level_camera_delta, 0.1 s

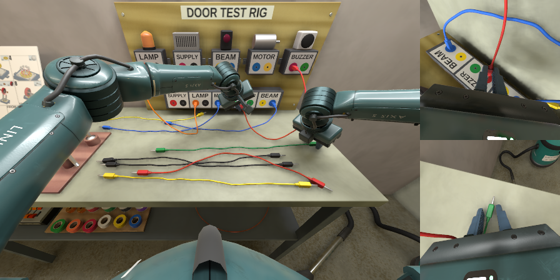R 355 319 368, 50 82 29, 49 0 -87, 27. L 129 268 528, 41 71 57, -87 50 0, 11. Base. Head 0 40. Camera 335, 0 64 77, 100 0 0

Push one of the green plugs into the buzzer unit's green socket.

R501503501500500500473 L498496498491504500489 B500500500 E500500
